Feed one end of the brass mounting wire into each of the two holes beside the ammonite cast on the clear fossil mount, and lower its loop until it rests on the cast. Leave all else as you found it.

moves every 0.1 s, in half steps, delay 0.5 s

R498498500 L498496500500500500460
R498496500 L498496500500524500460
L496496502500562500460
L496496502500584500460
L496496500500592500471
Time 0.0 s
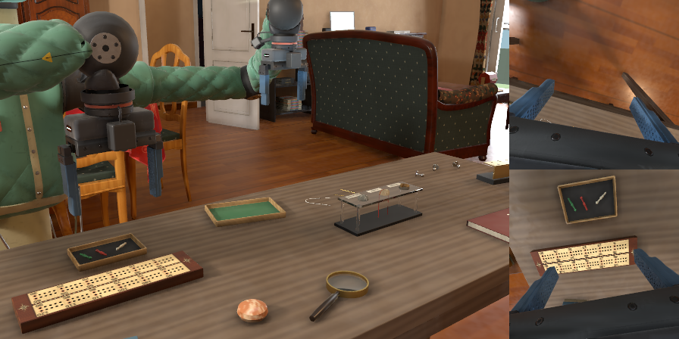C517 R448564417500600500579500562110e327526386 L516551562500600500579500562110e493551673

L498496500500592500500
L498496500500592500500e502492500
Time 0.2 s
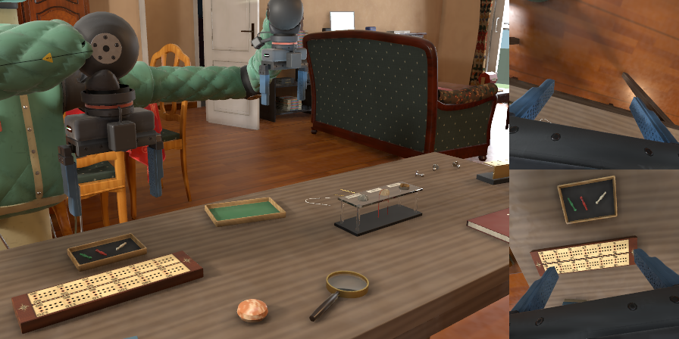C517 R448564417500600500579500562110e327526386 L516551562500600500583500556095e493551673

L496498502500590500500
L496498502500592498500
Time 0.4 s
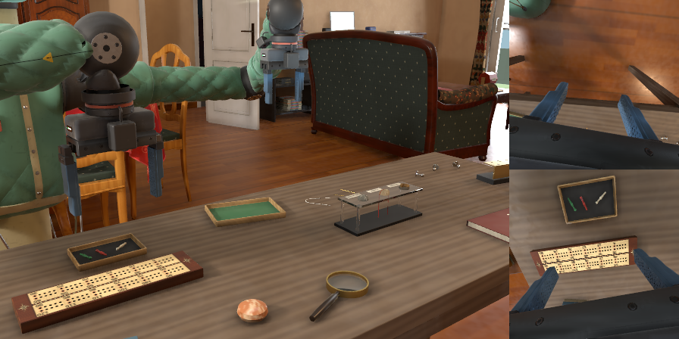C517 R448563417500600500579500562110e327526386 L516551562500600500596500527055e493551673

L498496500500592498500
L498496500500590500500e502488498
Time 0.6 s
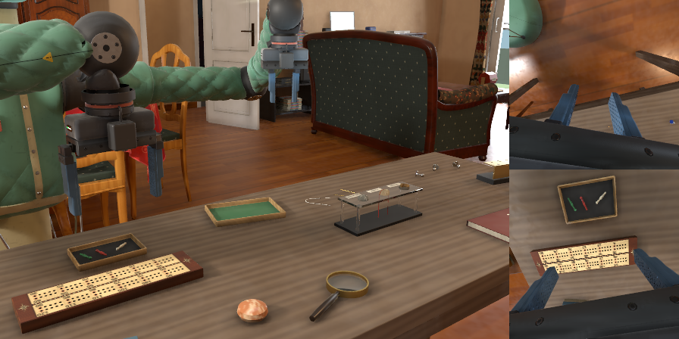C517 R448563417500600500579500562110e327526386 L516551562500600500599500483045e493551673

L505500488500574500500
L516508467500544500500
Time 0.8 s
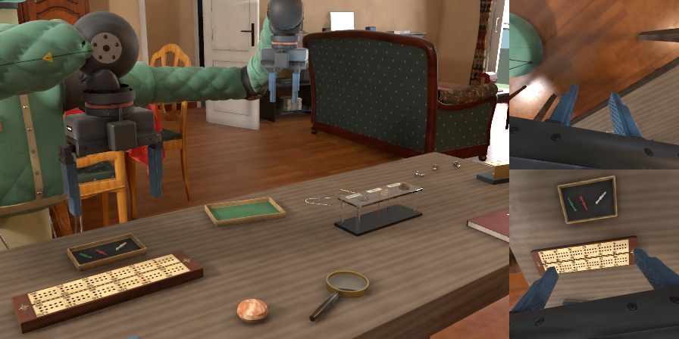C517 R448563417500600500579500562110e327526386 L516551562500600500586500450045e493551673

L530514446500532500500
L539520431500532500500
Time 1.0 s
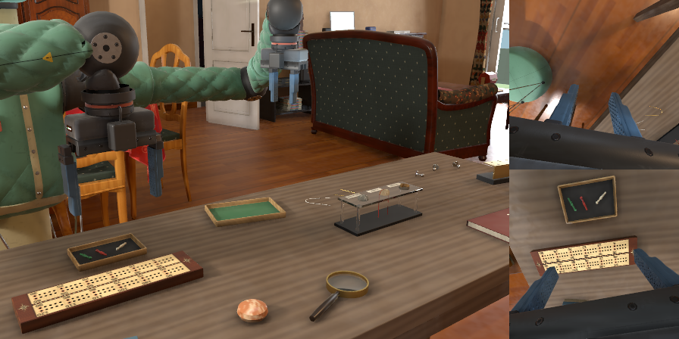C517 R448563417500600500579500562110e327526386 L516551562500600500570500429045e493552672

L546522421498534500500
L548522419498536498500
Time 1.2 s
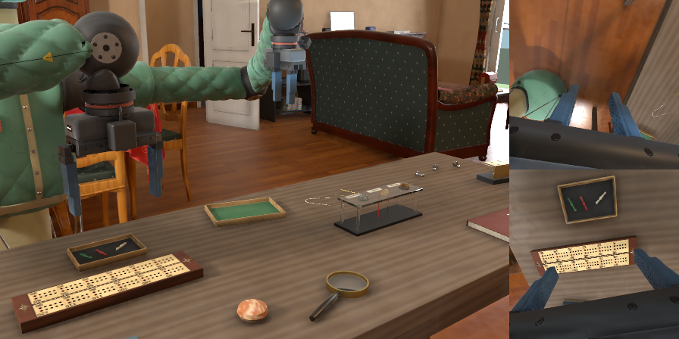C517 R448563417500600500579500562110e327526386 L517551560500600500543500410045e493550672

L546520421498536498500e531418432
R496496502 L546522419498536498500
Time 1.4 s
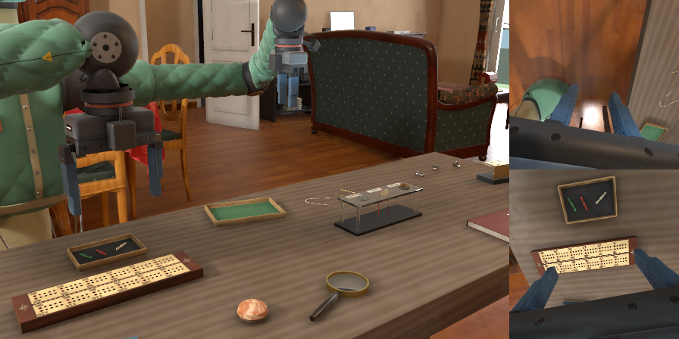C517 R448563417500600500579500562110e327526386 L520553555500600501535501406045e495544670

L546522419498534500500
L548518419498534500500
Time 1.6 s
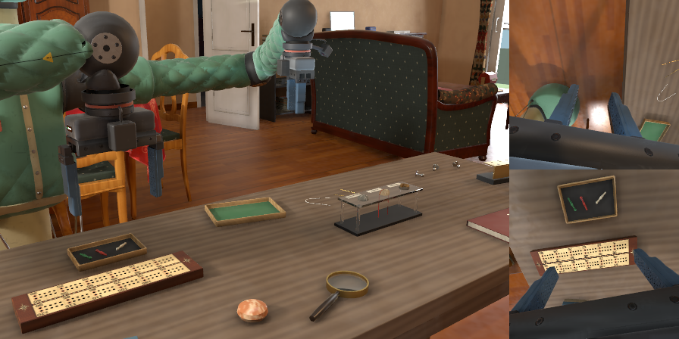C517 R448564417500600500579500562110e327526386 L526556547499600501522501402045e498534665

L548524419498536498500
L544530423498536498500e527456406
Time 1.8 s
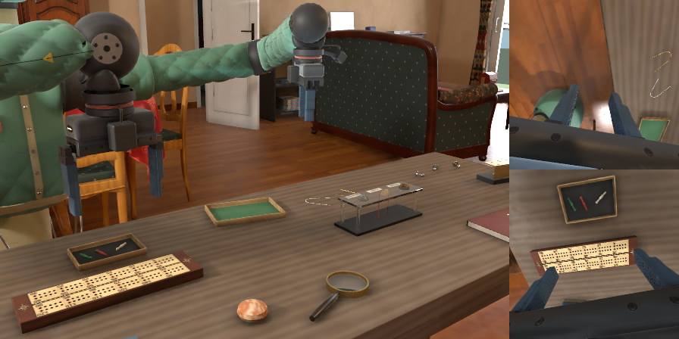C517 R448563417500600500579500562110e327526386 L531559538500600501508501400045e501525659

L537546436498534498500e524478419
L527568454498536498500e521496433
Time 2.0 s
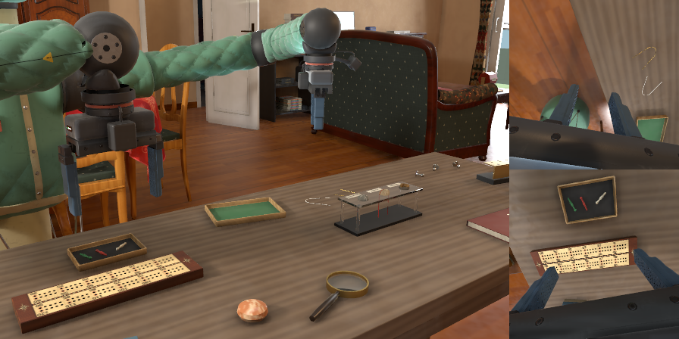C517 R448563417500600500579500562110e327526386 L538562527499600501491501400045e504517651

L516574471498532498500e517508451
L505564488498524500500e514514467
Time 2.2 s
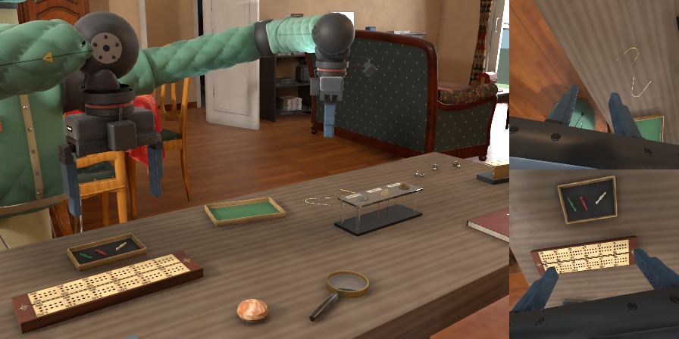C517 R448564417500600500579500562110e327526386 L543566518500600501477501403045e507510642

L500540496498516500500e510510477
L498512500e505504484
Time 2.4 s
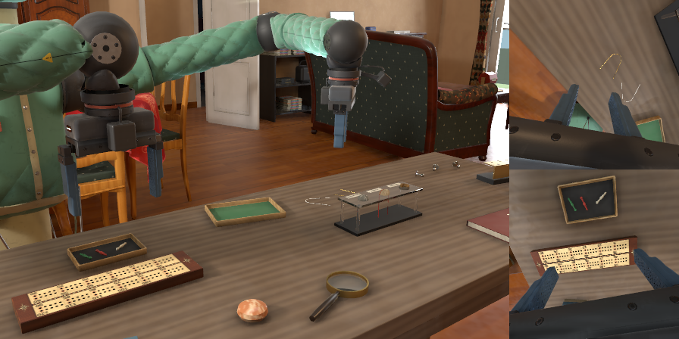C517 R448564417500600500579500562110e327526386 L547572511500600501464500407045e509507634

L496500500500502498500e505502484
hold
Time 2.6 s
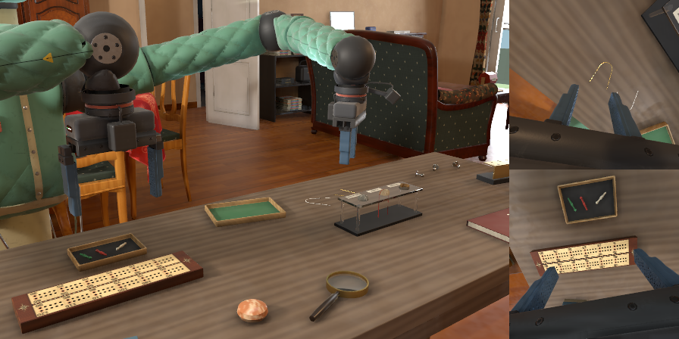C517 R448563417500600500579500562110e327526386 L549580509500600500453500412045e511508630

hold
R498498500 L496502498
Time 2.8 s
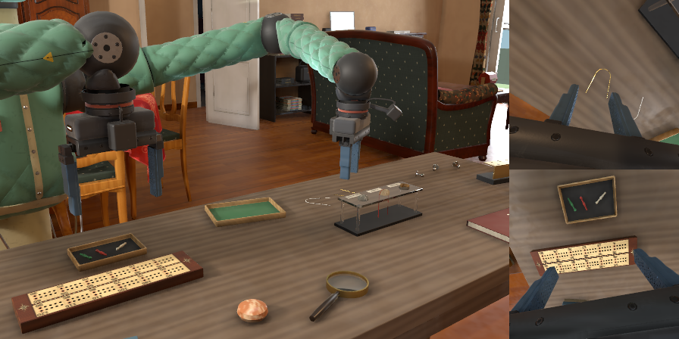C517 R448564417500600500579500562110e327526386 L549584508500600500449500414045e511509629

L492512493e504490474
L490520493e502478470
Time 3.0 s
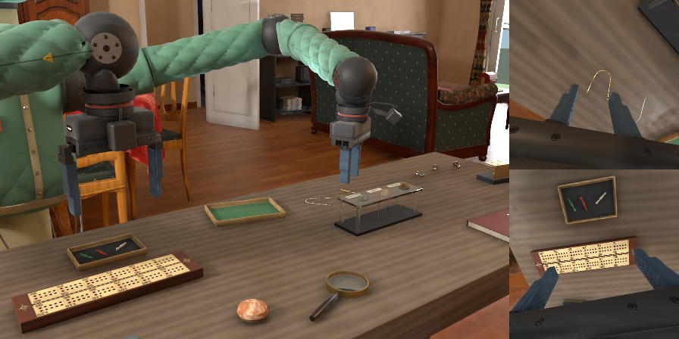C517 R448563417500600500579500562110e327526386 L549584508500600500449500414045e511510629

L492522493500502500500e504484470
L494518496e506494474
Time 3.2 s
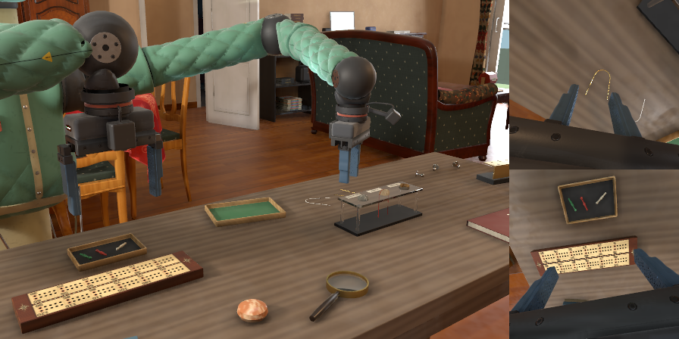C517 R448563417500600500579500562110e327526386 L549584508500600500449500414045e512510629

L494516500
L496510500
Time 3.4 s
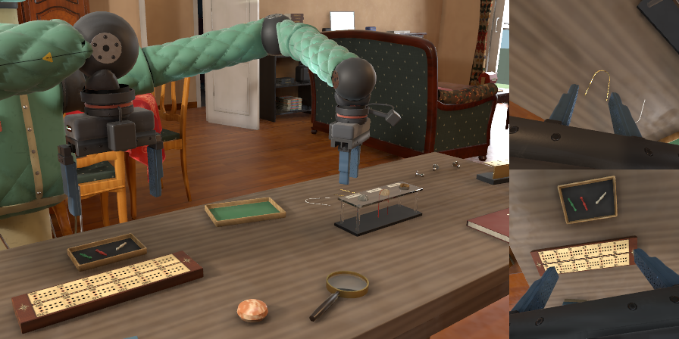C517 R448563417500600500579500562110e327526386 L549586508500600500449500414045e512509628

L498506500
L498502500
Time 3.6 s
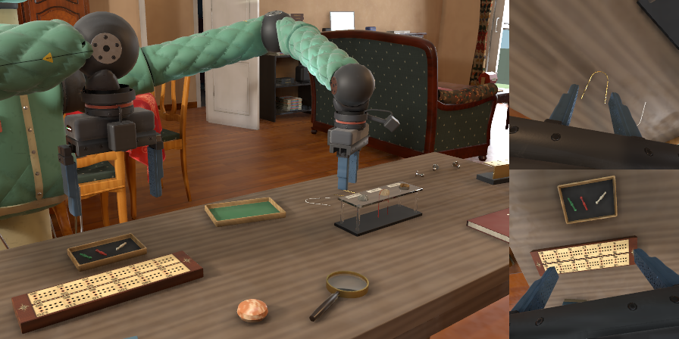C517 R448563417500600500579500562110e327526386 L548590507500600500448500415045e512507626

hold
hold
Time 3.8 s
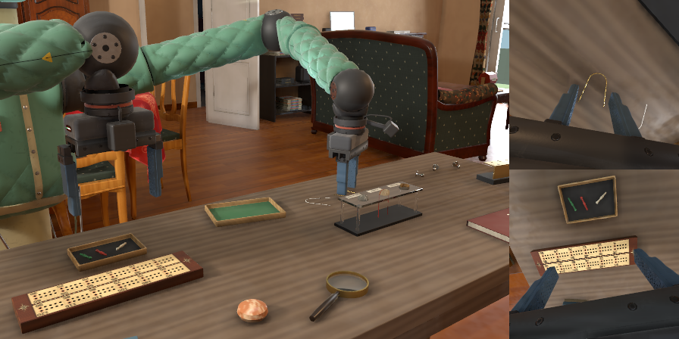C517 R448563417500600500579500562110e327526386 L548592507500600500448500415045e512507626

L498500502500500500493
hold
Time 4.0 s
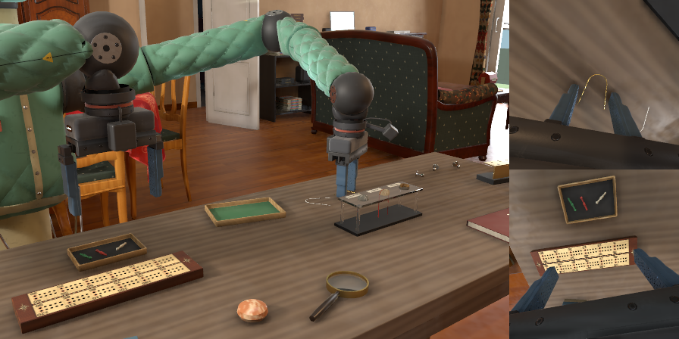C517 R448563417500600500579500562110e327526386 L548592507500600500448500415045e512507625

hold
L498498500
L498498500500500500493
hold
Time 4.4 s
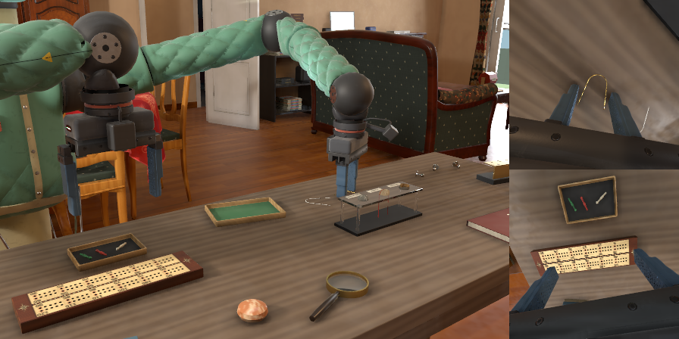C517 R448563417500600500579500562110e327526386 L548592507500600500448500415045e512507625

hold
hold
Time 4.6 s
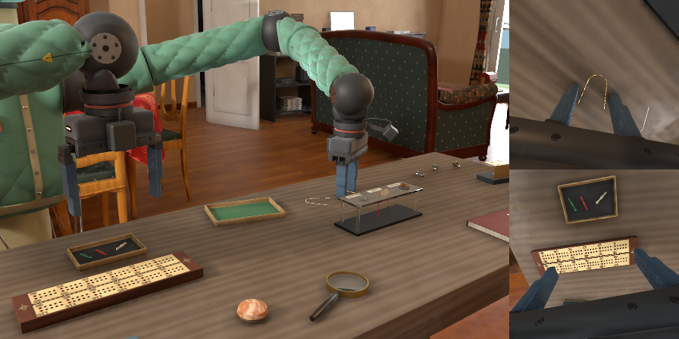C517 R448564417500600500579500562110e327526386 L548592507500600500448500415037e512508625

hold
hold
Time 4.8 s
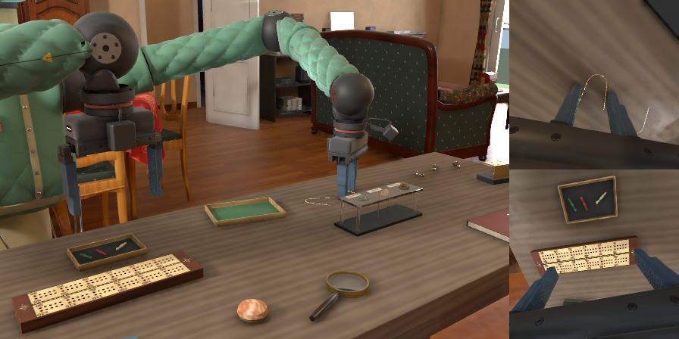C517 R448563417500600500579500562110e327526386 L548592507500600500448500415031e512507625

L496498500500500500496
hold
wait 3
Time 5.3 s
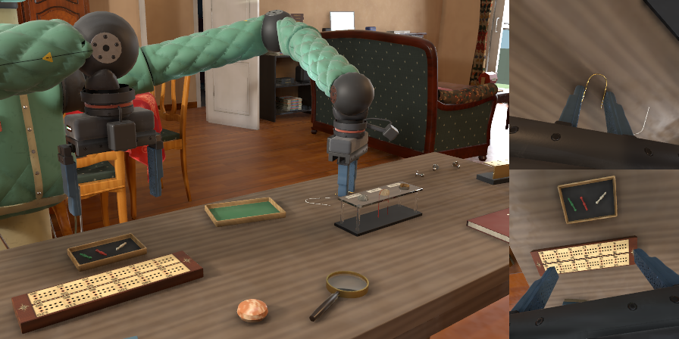C517 R448563417500600500579500562110e327526386 L548592507500600500448500415031e512507625

hold
R517492509500510500460 L498484502
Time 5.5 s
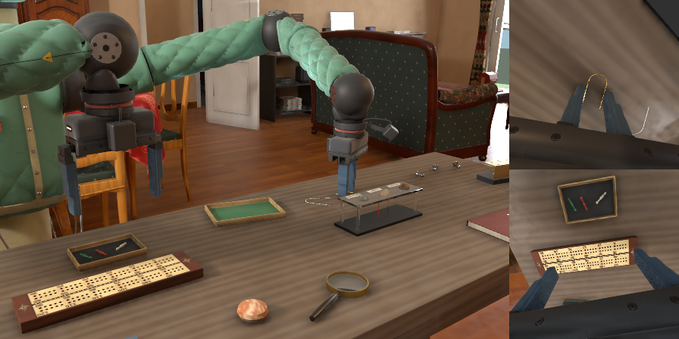C517 R448563417500600500579500562110e327526386 L548592506500600500448500415027e512507625

R541488519500522500460 L498468502498500498500
R560484526500530500460 L500450498490504493500
R572480531500536500460 L500436494483506489500
R576478533500536498460e586486536 L505432488477508484500
